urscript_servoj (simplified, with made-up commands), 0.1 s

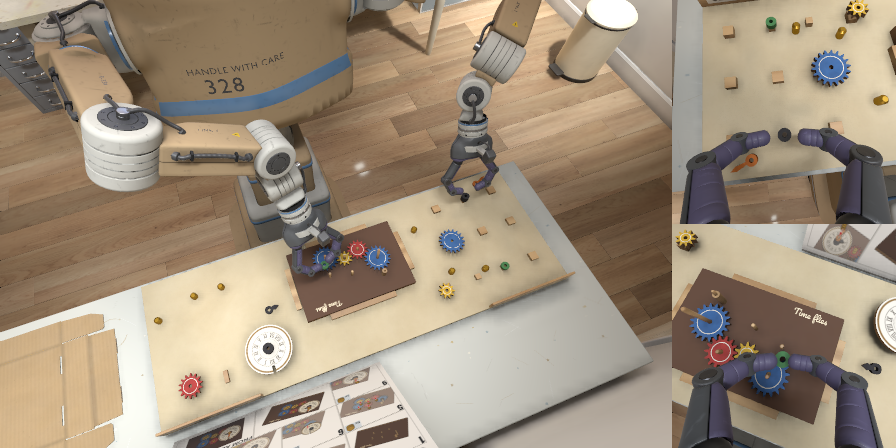R joints 102 -9 -116 95 -59 -22 -95, 425 17 888, 47 16 -87, 33 -94 0, 11, tips 0 -15 130, 0 12 131. L joints 98 81 -117 131 -48 -32 -146, 363 395 878, 50 -4 -87, -8 -100 0, 28, tips 0 22 130, 0 -22 131. Torso joints 498. Base. Camera 700 -41 1651, -42 13 -90, 34 94 -2
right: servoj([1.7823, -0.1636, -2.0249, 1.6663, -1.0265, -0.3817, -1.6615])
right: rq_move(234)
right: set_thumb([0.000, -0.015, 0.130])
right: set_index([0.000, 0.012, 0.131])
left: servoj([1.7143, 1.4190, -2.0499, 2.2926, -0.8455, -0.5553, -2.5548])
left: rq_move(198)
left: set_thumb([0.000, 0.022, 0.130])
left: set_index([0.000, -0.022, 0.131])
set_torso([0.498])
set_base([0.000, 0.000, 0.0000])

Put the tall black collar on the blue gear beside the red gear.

right: servoj([1.7556, -0.1760, -2.0456, 1.5896, -0.9846, -0.3741, -1.7218])
right: rq_move(255)
right: set_thumb([0.000, -0.007, 0.125])
right: set_index([0.000, -0.001, 0.123])
left: servoj([1.7147, 1.4195, -2.0498, 2.2936, -0.8458, -0.5556, -2.5543])
left: rq_move(199)
left: set_thumb([0.000, 0.023, 0.130])
set_base([0.000, 0.000, 0.0001])
